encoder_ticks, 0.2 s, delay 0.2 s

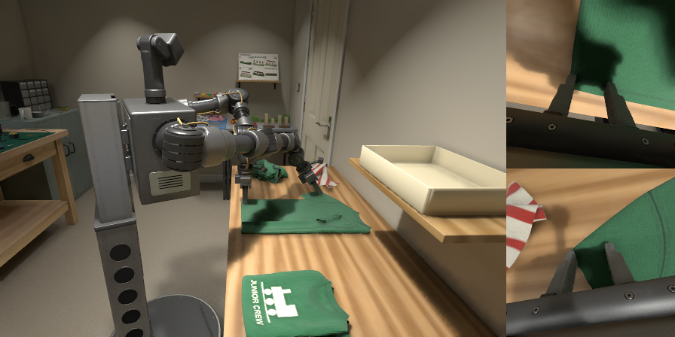R joints 82 -23 -122 15 -59 -7 -23, 752 -18 23, 55 -20 -81, -34 -94 -1, 40. L joints 100 2 -116 116 -62 -2 -3, 393 43 20, -1 0 -100, -40 -91 0, 40. Torso joints 679. Base. Camera -87 -955 566, 43 83 -34, 89 -45 2
2985,1782,655,2224,1376,1971,1790,40,3183,2065,723,3363,1340,2029,2019,40,679,0,0,2048

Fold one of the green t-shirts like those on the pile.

2987,1766,547,2223,1384,2058,1856,40,3181,2066,722,3363,1340,2027,2018,40,679,0,0,2048
